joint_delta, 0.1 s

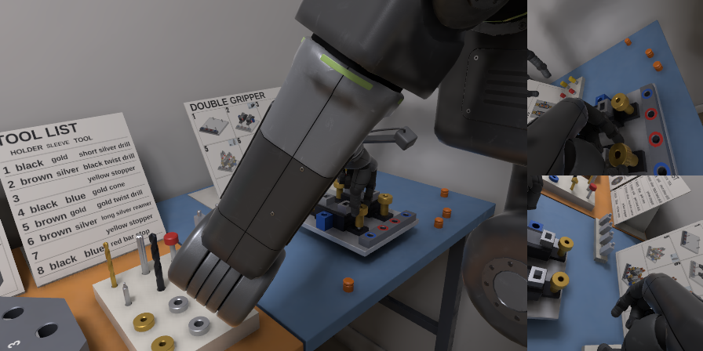R joints 50 27 -41 73 75 -78 -49, 536 -137 152, 0 0 -100, 25 97 0, 21, tips 15 22 124, 15 73 125, 6 44 74, -10 40 66, -22 39 60. L joints 22 24 -52 120 31 -74 4, 325 -8 99, 1 -1 -100, -53 85 -1, 11, tips 11 -28 124, 20 -64 126, 7 -45 70, -10 -42 62, -21 -40 56. Torso joints 396. Base. Camera -187 456 425, 84 -42 -36, -46 -88 -4

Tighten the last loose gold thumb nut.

R500500500500500500500499t500500500i500500500m500500500r500500500l500500500 L500500500499500500499489t501477494i501519493m500500499l500500500 B500500500
